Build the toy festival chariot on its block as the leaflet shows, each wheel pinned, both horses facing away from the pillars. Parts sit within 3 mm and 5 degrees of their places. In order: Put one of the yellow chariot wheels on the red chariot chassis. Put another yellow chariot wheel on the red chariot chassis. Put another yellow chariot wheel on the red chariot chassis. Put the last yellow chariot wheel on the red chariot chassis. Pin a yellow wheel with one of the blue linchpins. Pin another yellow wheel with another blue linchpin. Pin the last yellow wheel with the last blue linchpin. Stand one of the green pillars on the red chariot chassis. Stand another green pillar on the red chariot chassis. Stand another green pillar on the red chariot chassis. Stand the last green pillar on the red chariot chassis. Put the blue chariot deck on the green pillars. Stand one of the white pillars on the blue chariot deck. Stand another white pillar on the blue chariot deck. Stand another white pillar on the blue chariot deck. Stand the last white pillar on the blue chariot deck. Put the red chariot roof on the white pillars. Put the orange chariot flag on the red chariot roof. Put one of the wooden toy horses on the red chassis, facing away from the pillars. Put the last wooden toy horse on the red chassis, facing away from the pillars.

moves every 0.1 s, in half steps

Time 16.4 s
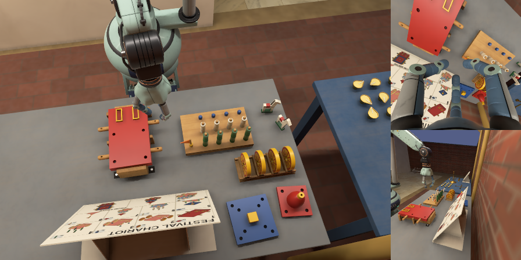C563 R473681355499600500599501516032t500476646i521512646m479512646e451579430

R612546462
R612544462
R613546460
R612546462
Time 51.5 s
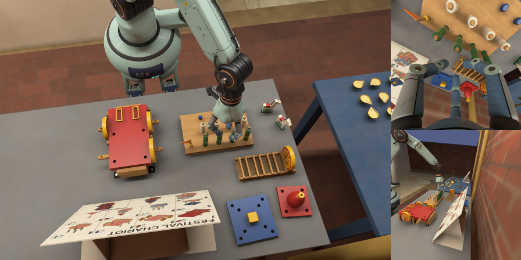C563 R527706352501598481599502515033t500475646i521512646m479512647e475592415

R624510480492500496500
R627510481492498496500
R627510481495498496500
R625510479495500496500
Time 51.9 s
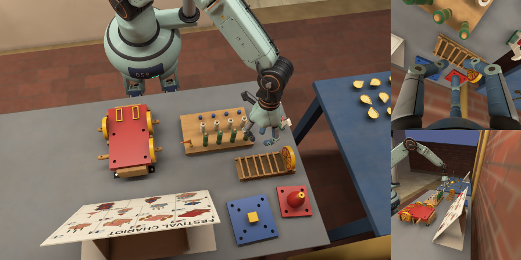C563 R551708348502597478599501516033t500475646i521512646m479512647e490604411

R623512479492500496500
R611512483
R595512485495498496500
R560520489
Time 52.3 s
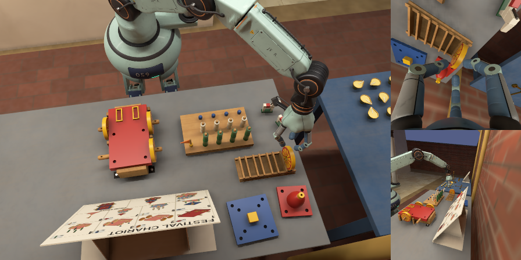C563 R575710344503597474599501516033t500475646i521512646m479512647e505621409

R528528494496500498500
R510520497
hold
hold
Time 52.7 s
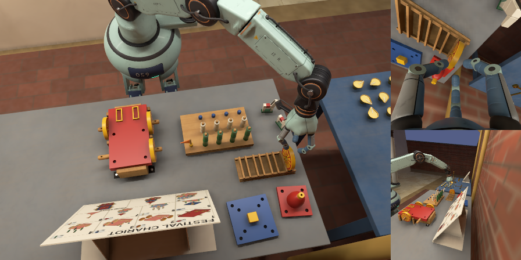C563 R579714344504596473599500516033t500475646i521512646m479512647e508626408

hold
R499510496
R501522492
R501528492
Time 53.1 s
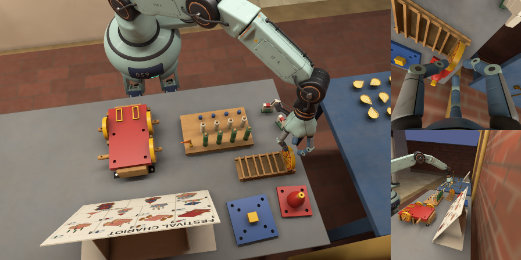C563 R579717343504596473599500516033t500475646i521512646m479512647e509628408

R501528492
R502524493
R501522494
hold
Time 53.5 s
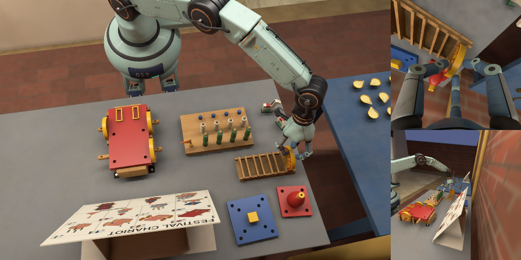C563 R579721341504596473599500516033t500475646i521512646m479512647e510632406

R500504497
R500500500
Rt500505500i496498500m504498500
hold
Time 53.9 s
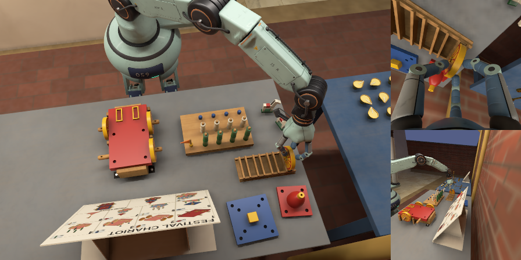C563 R579722341504596472599500516029t500478646i520511646m480511647e510632406

Rm504498500
Rt500505500i496498500m505498500
Ri496498500m504498500
Rt500505500m504498500
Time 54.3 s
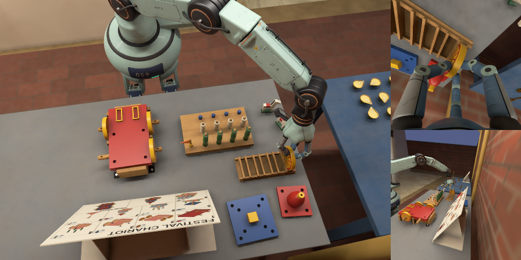C563 R579722341504596472599500516020t500482647i516510647m484510647e510632406

Rt500499500i501500500m505497500
Rm505496500
Rm505496499
Rt500507498i494496498m505496497
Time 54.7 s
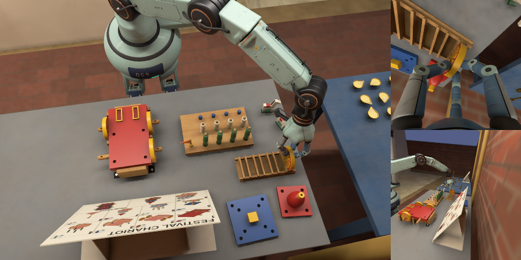C563 R579722341504596472599500516019t500480647i517510646m489508647e510632406

Rt500516493i484491492m513491491
Rt500523488i476486485m521486484
Rt500523487i479486485m520484483
Rt500524487i487486490m516484487
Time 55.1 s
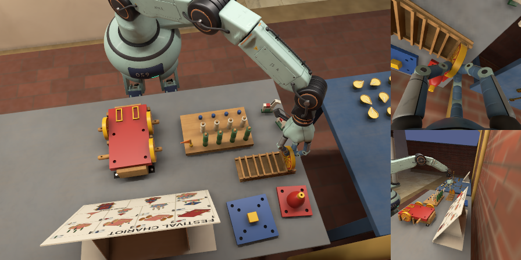C563 R579722341504596472599500516007t500483646i506507643m495507644e510632406

Rt500523487i488486490m515484487
Rt500522488i489486490m514483487
Ri489485490
R500488500
R500470500i490484490m513482487
R500442500
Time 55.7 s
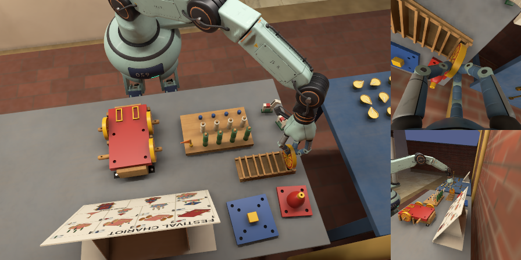C563 R579717341504596472599500516007t500483646i507507643m495507644e509630407

R497414500
R480408500502500499500t500523487i490484491m511482488
R452420499503500500500
R420440498504500502500i491484491m510481488
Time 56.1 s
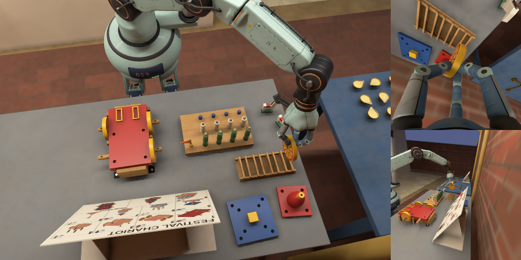C563 R572699341505596473599500516007t500483647i507506643m495506644e503619409

R395462498507500502500
R379476497508500501500t500524486i492484491
R375480498i493484492m509481489
R378480499507500502500
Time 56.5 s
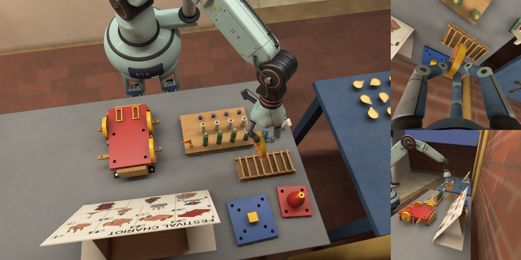C563 R546694341505597477599499516007t500482647i507506643m495506644e487602411

R378480499507500502500
R375480495507500502500t500525486i494484492m508481490
R376480497507500502500
R376480497507500502500i495484493m507480490
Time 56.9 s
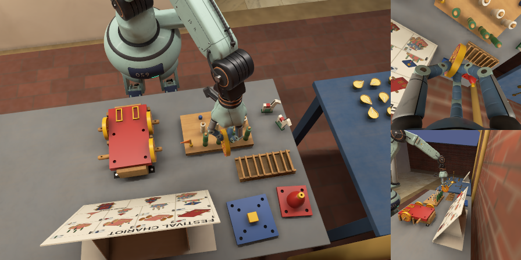C563 R522690340504598481599499516007t500482647i507506643m495506644e471591415

R376480497508502504500
R379480497508502504500t500525485i496483493
R376478497507500502500
R379480497507500502500
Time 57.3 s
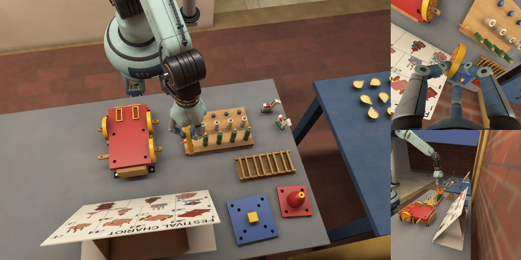C563 R492685340503599487599499516007t500482647i507506643m495506644e459585419

R379480497507500502500
R376480497507500502500
R378480496505500504500
R378480496505500504500t500526485i496483493m506481491
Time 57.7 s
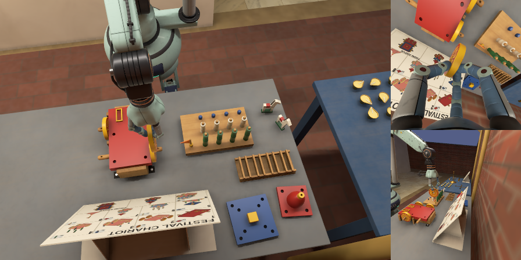C563 R464680339502600491599499516007t500482647i507506643m495506644e450582423

R378480496507500502500
R378480496507500502500
R380480494507502502500
R380480494505502504500
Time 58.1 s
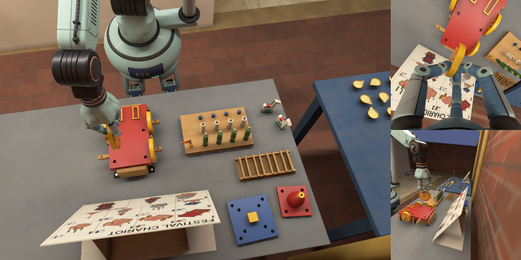C563 R437676339502600496599499515007t500482647i507505643m495506644e444581423

R380480494505500504500
R389494497505500504500
R409518497505500504500
R439552496t500527484i497483493
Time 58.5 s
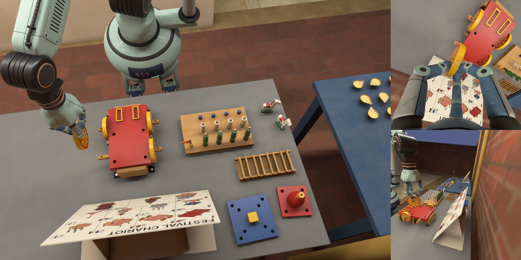C563 R415677338501600500599499516007t500482647i507505643m495506644e437584418

R472588496501500502500
R492612499
R500620500
R501616502
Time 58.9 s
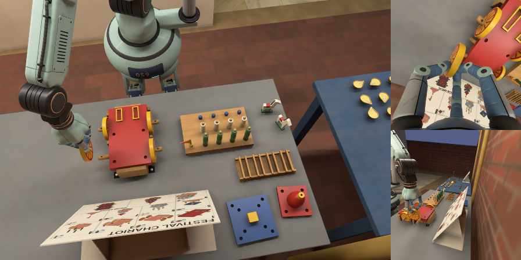C563 R413702338500600500599500516007t500482647i507505643m495506644e434590409

R500606500
R500588500
R502562499
R501536502
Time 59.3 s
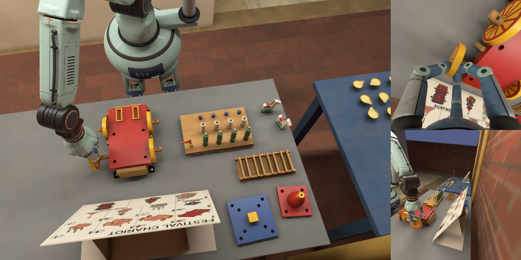C563 R413719338500600500599500516007t500482647i507505643m495506644e432597401

R501514502
hold
hold
R502498499500504503500
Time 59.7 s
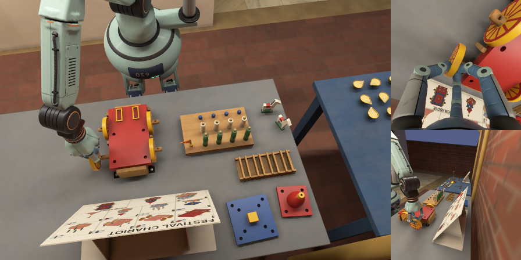C563 R413720338500600500599500515007t500482647i507505643m495506644e431598400

R504500499499506506500
R510500503499504506500
R515500503500502503500
R522500503500502500500
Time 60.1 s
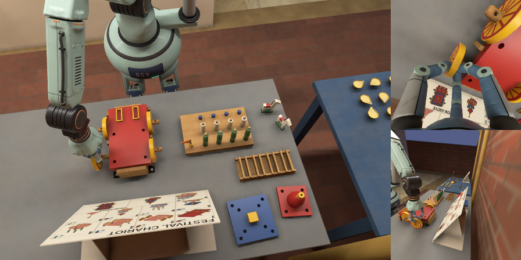C563 R415720338497600500599503512007t500482647i507505643m495506644e433597400

R529500505
R535500506
R535500506
R526500505
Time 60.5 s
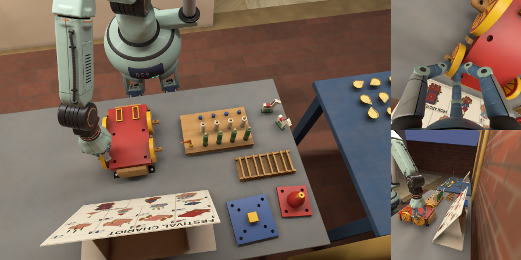C563 R423720339497600500599503512007t500482647i507505643m495506644e436596401

R520498503
hold
R503500500
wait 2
Rt500515493i497495497m505493496
Rt500501500i499500500m501500500
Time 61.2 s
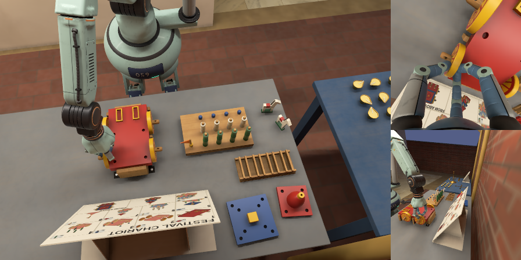C563 R424720340497600500599503512007t500482647i507505643m495506644e437595401

Rt500498500i502501500m498501500
Rt500496500i504501500m496501500
Rt500495499i507503501m489504500
Rt500495499i509504502m486505501
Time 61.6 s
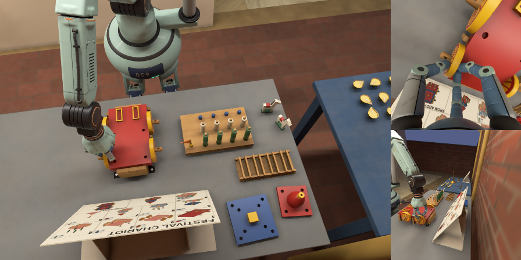C563 R425720340497600500599503512014t500478647i510507643m493507644e437595401

Rt500498500m489504502
Rt500501500i505502502m494502502
Ri503501501
Rt500502500i502501501
hold
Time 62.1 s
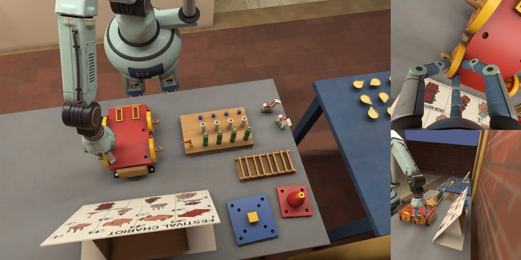C563 R425720340497600500599503512029t500477647i519511646m480512646e437595401

hold
R500480500t500502499i498498499m503498499
R500456500t500507498i492495497m508495497
R502430503t500503499i497498499m503498499
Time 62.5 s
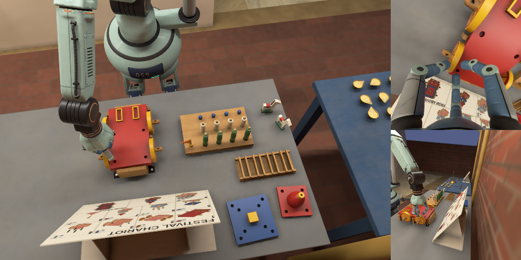C563 R425713340497600500599503512020t500481645i515509645m484509645e438593404

R510418507500498500500t500506498i493496497m507496497
R536434520500492500500t500497501i504503502m496502502
R563464532502486499500
R587492544502482499500
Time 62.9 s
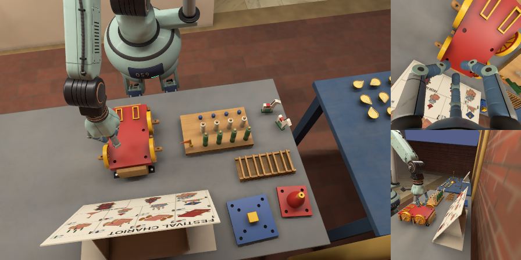C563 R435701345497600499598503519024t500479646i517510646m483510646e442586414

R602510553502480499500
R608516558502478499500
R611518558502478499500
R610520557503478498500
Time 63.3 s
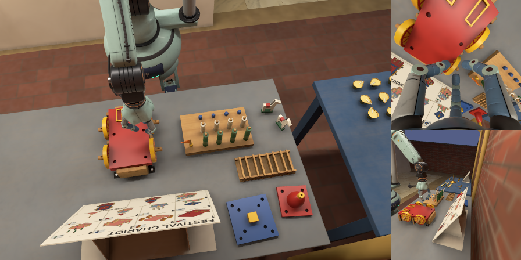C563 R459705357497600499594503535026t500479646i518511647m481511647e449583421

R607518557502478496500
R610518557500478497500
R611518558500478497500
R611520558502478496500
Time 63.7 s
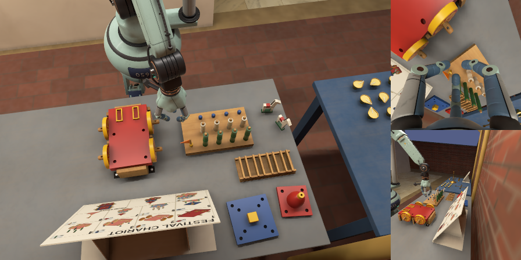C563 R483708370498600499587502550026t500479646i518511647m481511647e456582424

R606520555502478496500
R599518550502480496500
R583518542500484497500
R554524527500490497500
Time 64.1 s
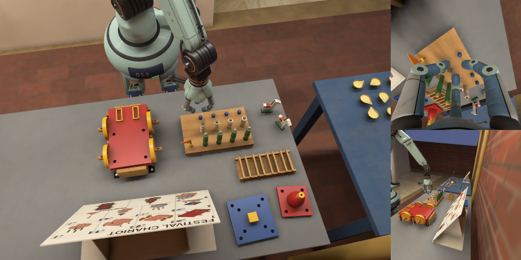C563 R502713381499600499579501561026t500479646i518511647m481511647e464583424

R527528512502494499500
R508520504
hold
hold
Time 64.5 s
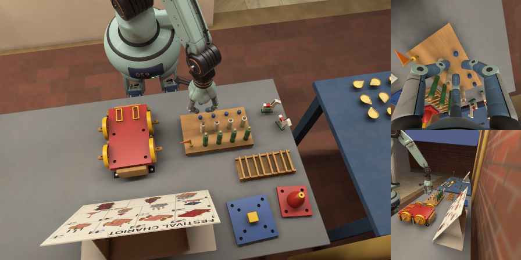C563 R504716381500600500578500563026t500479646i518511647m481511647e467585422

hold
R502522499
R504546499
R504562499
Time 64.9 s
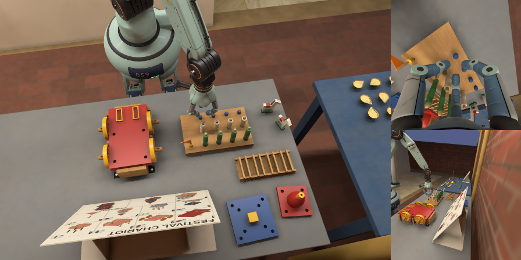C563 R505723381500600500578500563026t500479646i518511647m481511647e469588419

R502566499499500498500
R498554501
R498536501
R500518500
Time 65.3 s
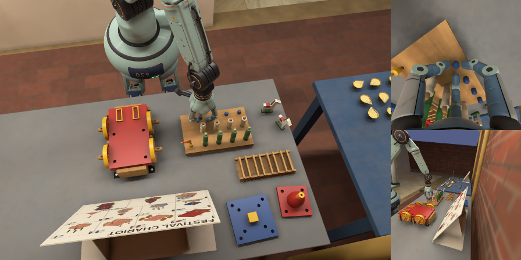C563 R505733381500600500578500563026t500479646i518511647m481511647e474594412

hold
hold
Rt500504500i496497500m504498500
hold
Rt500504500i496497500m505497500
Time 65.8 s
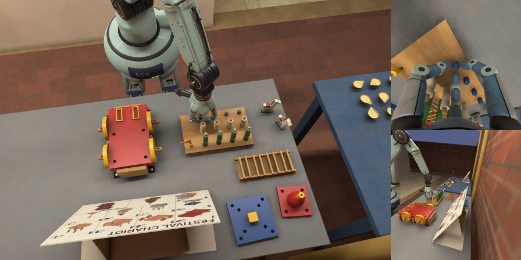C563 R505733381500600500578500563021t500481646i516509647m484509647e475594412

Rt500504500i496497500m505497500
Rt500504500i496498500
Rt500501500i497499499m502499499
Rt500504498i494496496m505497497
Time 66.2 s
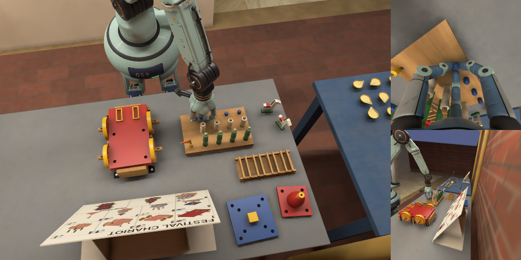C563 R505733381500600500578500563014t500484647i513508647m488507647e475594412

Rt500507496i490493493m508495494
Rt500508496m508495495
Rt500509496i491492495m506496497
R500500500t500507497i494493497m503498499
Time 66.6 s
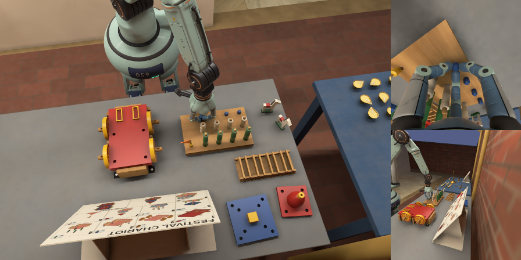C563 R505733381500600500578500563009t500484646i511508645m492504643e475594412

Rt500506498i495494498m501500500
Ri495493497
R500496500m502499499
R500482500t500506497
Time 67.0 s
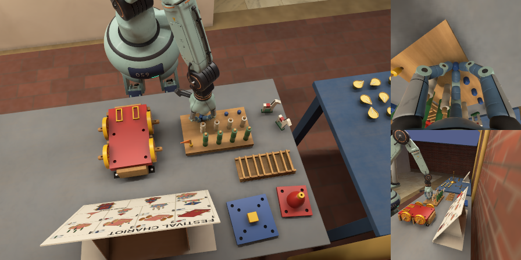C563 R505733381500600500578500563010t500484647i512508646m492505644e475594412

R500462500
R498434501
R494416499500498500500
R475420497500490500500i495492496m502498499
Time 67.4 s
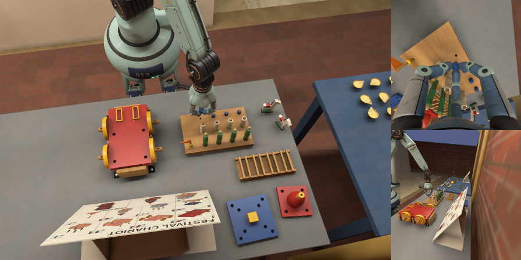C563 R504720381501600499578500563009t500485646i512508646m492505644e468587420

R450438491501482502500t500507496i494491495m503498498
R419466484503472500500t500508496i493490495m504497498
R399490480501464502500t500509496i492490495
R389500480500460500500m504497498
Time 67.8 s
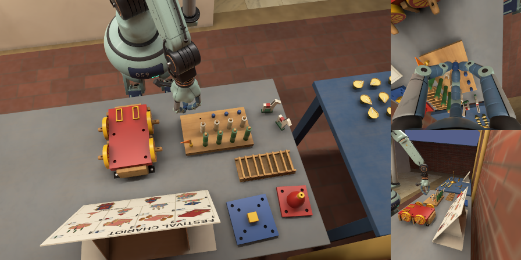C563 R488711378501600500563500577009t500484646i512507646m493504644e458581426

R387502478500458500500
R400504481500464503500
R418508485500470503500
R447516490500480503500
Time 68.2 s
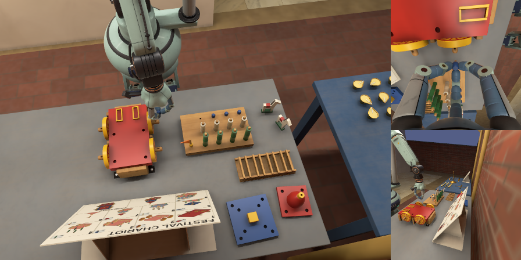C563 R468712375501600500542499591009t500484646i512507646m493504644e451580426

R476524496
R493518498498498501500t500508497i494491495m501499499
Rt500506497i495492496m499500500
Rt500507497
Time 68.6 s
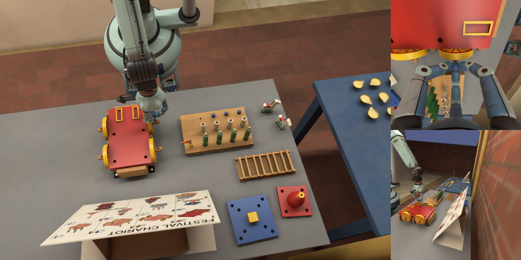C563 R463715374500600500536500593009t500484646i512507646m493504644e451581423

R500500500i495493496m500499500
hold
R500504500
R501510502t500508496m501499499
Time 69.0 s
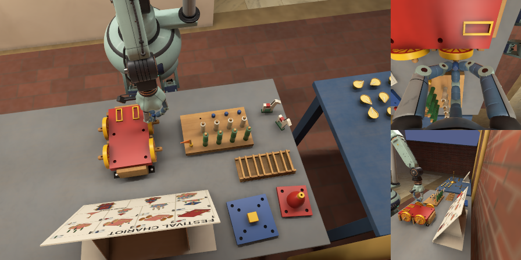C563 R463715374500600500536500593010t500484646i513507646m492504644e451582423

R503512500i494492496m502499499
R501510502
R500510500i493491495
R500510500m502498499
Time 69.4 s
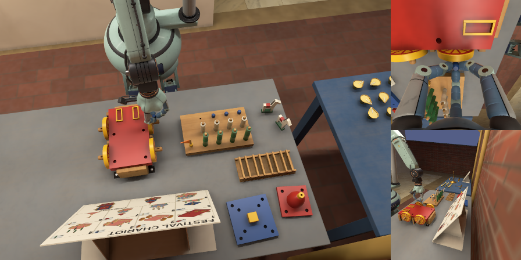C563 R463718374500600500536500593009t500485646i513507646m492504644e451583421

R500510500i492491495
R500510500500498503500
R501508502499498508500
R501506502499500511500
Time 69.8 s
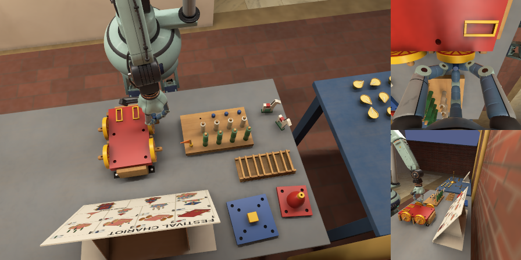C563 R463720374497600499535501594009t500485646i513507646m493504644e452583420

R501504502499500511500
R502504499499500511500
R502504499497500510500
R502504499497500510500
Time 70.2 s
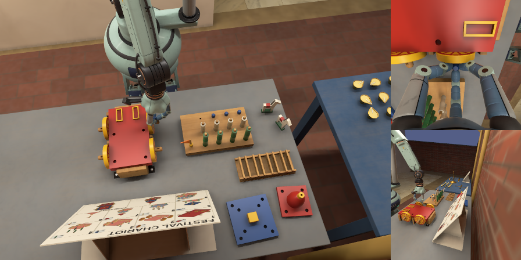C563 R463721374489599498535505593009t500485646i513507646m493504644e455584419

R500504500499500511500
R500506500499500511500
R500508500499500508500
R502508499499500508500t500506497i494492496m499500500
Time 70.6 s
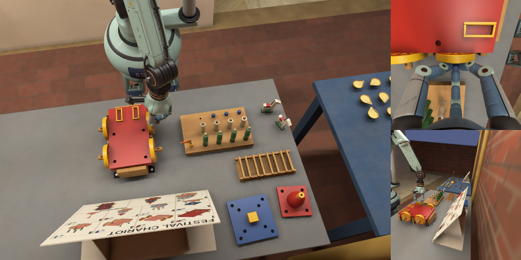C563 R463722374483598497535509593009t500485646i512507646m492504644e457585417

hold
Rt500507497
Rm502499499
hold
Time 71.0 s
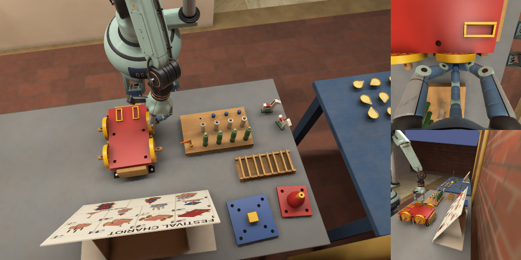C563 R464722374480598497535510593010t500485646i512507646m491504644e458586417

Rt500506497i494493496
Rt500502499i498497499m501500500
R501500502t500499500i501500500m499500500
R503500500t500497500i503501500m497502500
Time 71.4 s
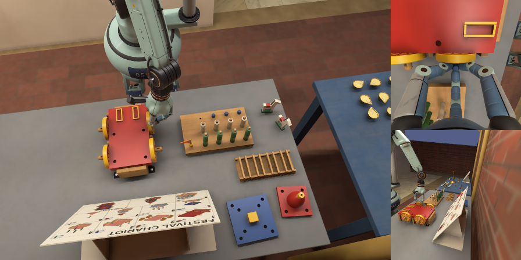C563 R464722374480598497535510593010t500484646i512508647m492504644e458586417

R503502500t500496500i504502500m495503500
R503502500
R504500502t500499500
hold
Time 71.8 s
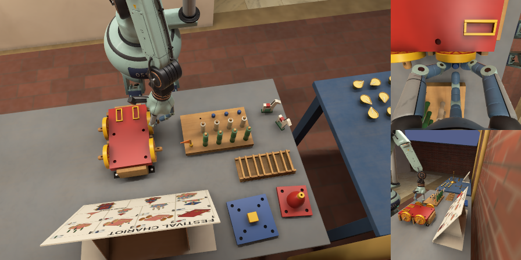C563 R464723374480598497535510593019t500480646i516510647m487507644e458586417

Ri502501500m497502501
Rt500499501m496502502
Ri501500500m496503502
R500498500t500498500i501500500m497502501
